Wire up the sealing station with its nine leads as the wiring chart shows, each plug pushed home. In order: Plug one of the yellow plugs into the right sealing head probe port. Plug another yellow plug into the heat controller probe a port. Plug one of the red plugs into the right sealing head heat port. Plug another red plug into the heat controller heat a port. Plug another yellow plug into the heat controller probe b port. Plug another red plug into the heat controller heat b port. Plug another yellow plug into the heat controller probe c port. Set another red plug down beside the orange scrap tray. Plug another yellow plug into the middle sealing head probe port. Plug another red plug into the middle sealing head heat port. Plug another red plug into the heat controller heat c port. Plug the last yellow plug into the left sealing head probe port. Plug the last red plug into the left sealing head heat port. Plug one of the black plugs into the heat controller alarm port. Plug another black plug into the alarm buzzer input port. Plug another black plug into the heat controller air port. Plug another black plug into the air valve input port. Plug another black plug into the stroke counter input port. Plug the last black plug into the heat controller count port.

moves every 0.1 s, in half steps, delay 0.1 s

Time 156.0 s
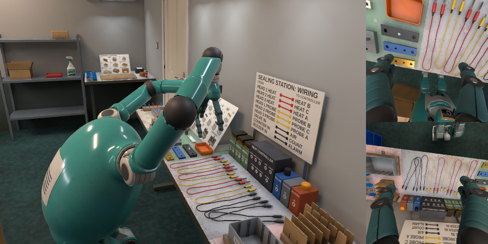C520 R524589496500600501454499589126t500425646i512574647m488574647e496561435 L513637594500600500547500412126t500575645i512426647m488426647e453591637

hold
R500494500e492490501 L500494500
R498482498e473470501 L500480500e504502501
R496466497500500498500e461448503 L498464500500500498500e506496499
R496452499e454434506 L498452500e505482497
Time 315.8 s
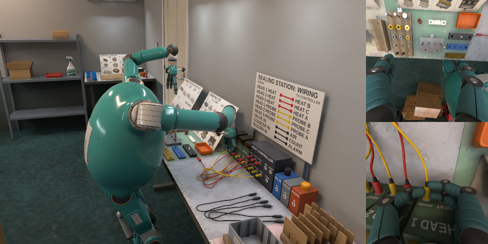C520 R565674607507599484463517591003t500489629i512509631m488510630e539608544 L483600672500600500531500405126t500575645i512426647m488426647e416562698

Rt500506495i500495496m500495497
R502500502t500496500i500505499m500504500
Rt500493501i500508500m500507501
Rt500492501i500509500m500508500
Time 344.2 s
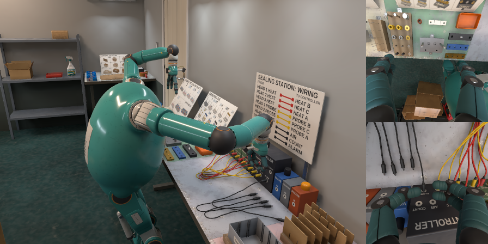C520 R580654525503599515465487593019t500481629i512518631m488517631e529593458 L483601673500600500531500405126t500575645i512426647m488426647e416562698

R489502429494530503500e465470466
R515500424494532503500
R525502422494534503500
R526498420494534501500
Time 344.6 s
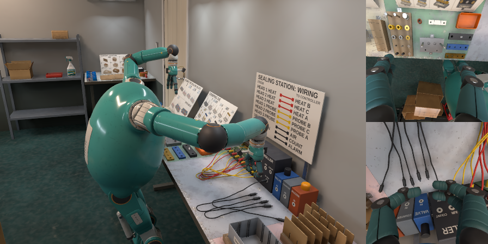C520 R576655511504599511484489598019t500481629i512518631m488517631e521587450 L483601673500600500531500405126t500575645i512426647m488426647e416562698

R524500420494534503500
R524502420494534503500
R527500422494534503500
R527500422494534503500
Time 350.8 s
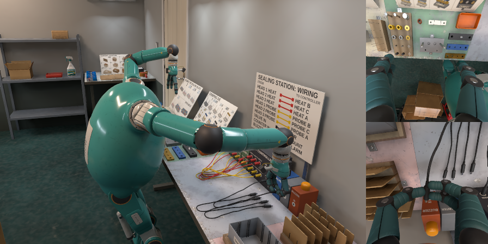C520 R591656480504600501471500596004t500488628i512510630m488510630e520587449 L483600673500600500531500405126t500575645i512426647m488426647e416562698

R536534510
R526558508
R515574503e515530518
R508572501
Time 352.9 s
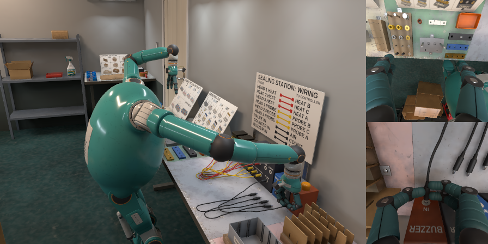C520 R605676484503600502458499591004t500488628i512510630m488510630e532601463 L483600673500600500531500405126t500575645i512426647m488426647e416562698

R511498504
R513496504t500513492i500489494m500488494
R515496505t500514490i500487492m500487492
R518496507t500516489i500486492m500485491
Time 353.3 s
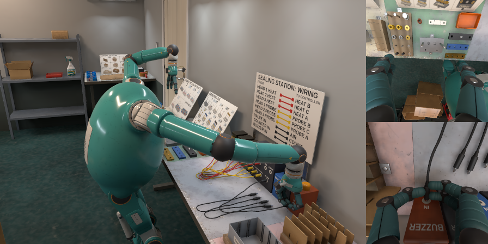C520 R606676485502600502458499591004t500489628i512510630m488510631e533602465 L483600673500600500531500405126t500575645i512426647m488426647e416562698

R520496509
R520494509
R515496505
hold
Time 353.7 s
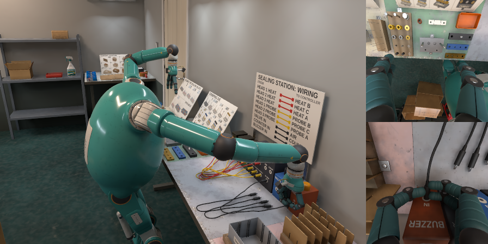C520 R607675485502600501458500591004t500489629i512510630m488510630e534602467 L483600672500600500531500405126t500575645i512426647m488426647e416562698

hold
hold
R507498503
R502498502500500500500t500512492i500489494m500489494
R502500500t500504497i500496498m500496498
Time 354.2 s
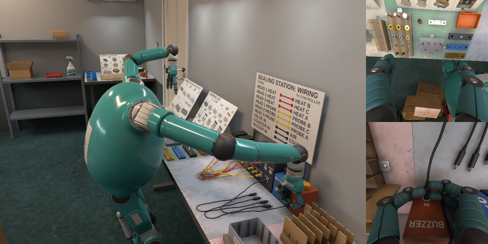C520 R607675485502600501458500591004t500489629i512510630m488510630e534602466 L483600673500600500531500405126t500575645i512426647m488426647e416562698

R502500502t500499500i500501500m500501500
Rt500498500i500502500m500502500
Rt500497500i500503500m500503500
Rt500496500i500504500m500504500
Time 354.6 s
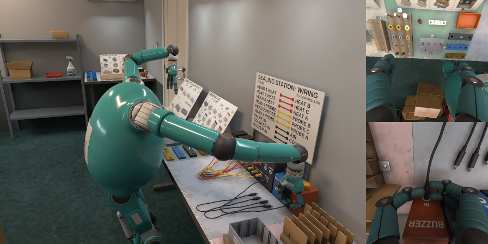C520 R607675485502600501458500591008t500487629i512512631m488511631e534602466 L483600673500600500531500405126t500575645i512426647m488426647e416562698

Rt500494501i500506500m500506500
Rt500496500m500504500
Rt500498500i500502500m500503500
hold
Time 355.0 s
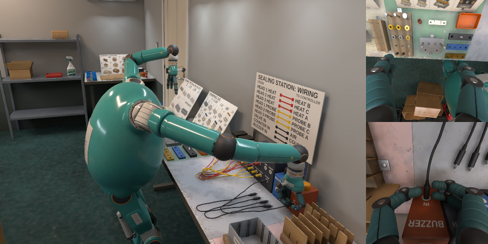C520 R607675485502600501458500591018t500481629i512517631m488517631e534602466 L483601673500600500531500405126t500575645i512426647m488426647e416562698

R500498498
R498490498
R494482501
R479472510498502498500
R463470521496502499500
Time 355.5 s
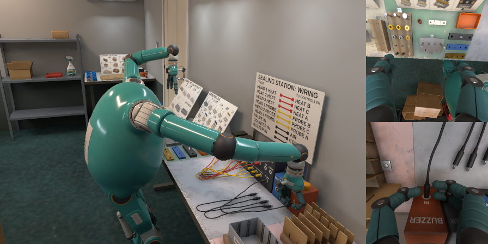C520 R607674485502600501458500591020t500481629i512518631m488518631e534601465 L483601673500600500531500405126t500575645i512426647m488426647e416562698

R444480539491504497500
R431492555487508498500
R426498564487510498500e487480482
R427500566487508498500
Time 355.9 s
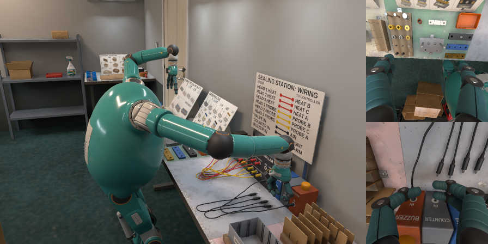C520 R596669493504600495461506592020t500481629i512518631m488518631e529596458 L483600673500600500531500405126t500575645i512426647m488426647e416562698

R437500558489506498500
R448500548491506497500
R466498535494506499500
R480500522
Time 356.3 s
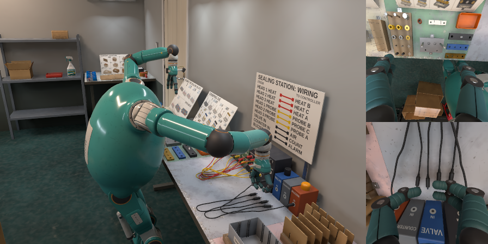C520 R582669505507599487466515593020t500481629i512518631m488518631e528595457 L483601673500600500531500405126t500575645i512426647m488426647e416562698

R492500510
hold
hold
hold
R497504507
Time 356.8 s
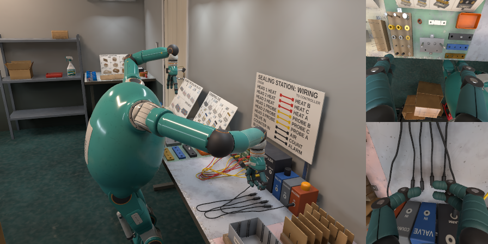C520 R579669508506599485468516593020t500481629i512518631m488518631e529595458 L483600673500600500531500405126t500575645i512426647m488426647e416562698

R497510515
R495522519
R497532517
R497538509
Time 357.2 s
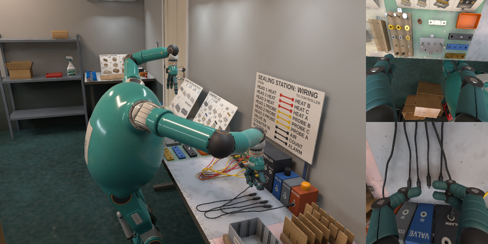C520 R579671510506599486468516593020t500481629i512518631m488518631e530597459 L483600673500600500531500405126t500575645i512426647m488426647e416562698

R499540504502500502500
R497534509
R495528519
R492522526
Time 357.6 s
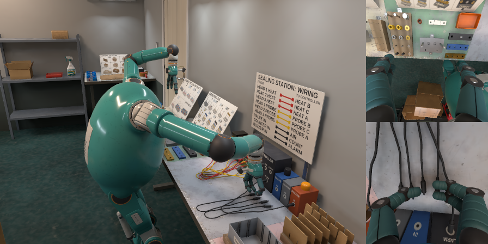C520 R578679512505599486467515593020t500481629i512518631m488518631e531601461 L483600673500600500531500405126t500575645i512426647m488426647e416562698

R490518526
R495518517
R499518506
R500514500
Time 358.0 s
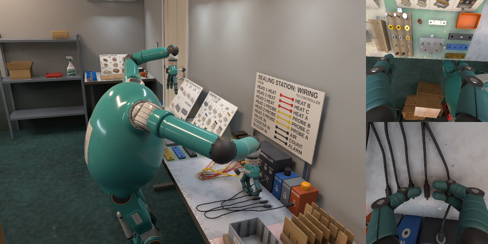C520 R576683517505599487468514593019t500481629i512518631m488518631e532604464 L483600673500600500531500405126t500575645i512426647m488426647e416562698

hold
R498504498500500500500
hold
hold
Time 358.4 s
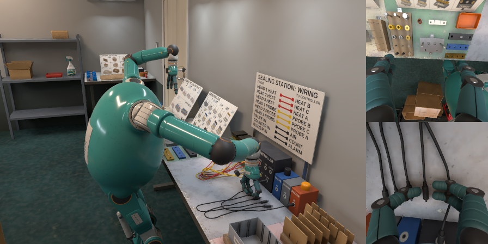C520 R576684517505599487468514594019t500481629i512517630m488517630e532605464 L483601673500600500531500405126t500575645i512426647m488426647e416562698

Rt500506500i500495500m500495500
hold
R500504498t500505500m500495500
Rt500503500i500495500m500496500
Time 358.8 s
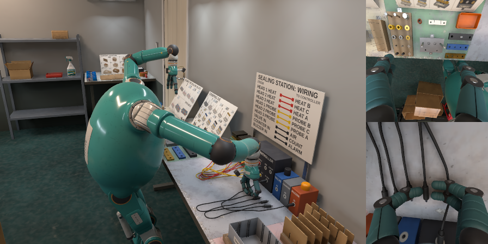C520 R576684518505599488468513594012t500485629i512515631m488513630e532605464 L483601673500600500531500405126t500575645i512426647m488426647e416562698

Rt500500501i500495500m500496501
Rt500498500i500494499m500501500
Ri500494499
Ri500494500
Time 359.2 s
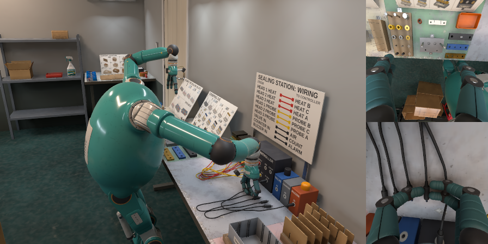C520 R576684518505599488468513594008t500486630i512512631m488511631e532605464 L483601673500600500531500405126t500575645i512426647m488426647e416562698

hold
Rt500502500i500498499m500499500
Rt500509495i500493495m500494497
Rt500515491i500488492m500489494
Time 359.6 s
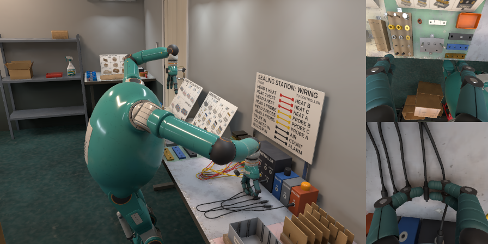C520 R576684518505599488468513594008t500485629i512510632m488511630e532605464 L483601673500600500531500405126t500575645i512426647m488426647e416562698

R501502496t500512492m500490495
R499494496t500513492
R500482498m500489495
R502466500500500500500t500514491i500489493m500488494
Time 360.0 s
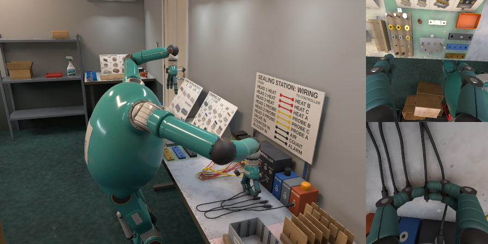C520 R576684517505599487468514594004t500488629i512508630m488510630e532605464 L483601673500600500531500405126t500575645i512426647m488426647e416562698

R502450500504500501500i500488493
R500432500509500503500t500515490i500487493m500487493
R500420500511500502500e490454479
R500416500513500502500e488452480
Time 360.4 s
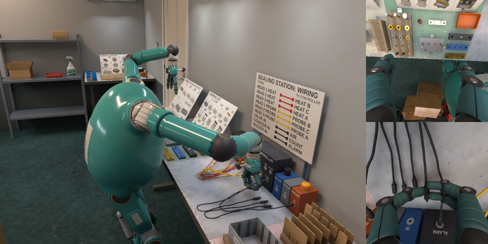C520 R576673517504599490467511594004t500488629i512508631m488510630e531600462 L483600673500600500531500405126t500575645i512426647m488426647e416562698

R503420508515500503500t500516488i500486491m500486492
R512436530515500503500
R522460553513500504500t500517487m500485491
R528490566513500502500
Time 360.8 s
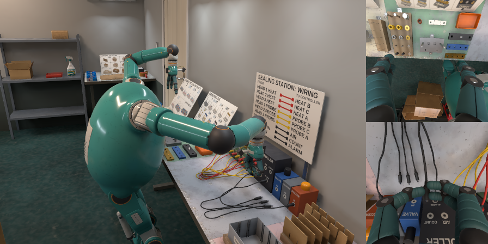C520 R577657520503600500467501594004t500488629i512508631m488510630e530592459 L483600672500600500531500405126t500575645i512426647m488426647e416562698

R529514560513500502500
R527530538508500501500
R521532516506502501500
R517522505
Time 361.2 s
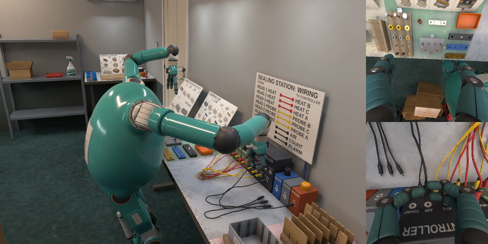C520 R583658532501600508467493594004t500488629i512508631m488510630e535596467 L483601673500600500531500405126t500575645i512426647m488426647e416562698

R515508503
hold
hold
hold
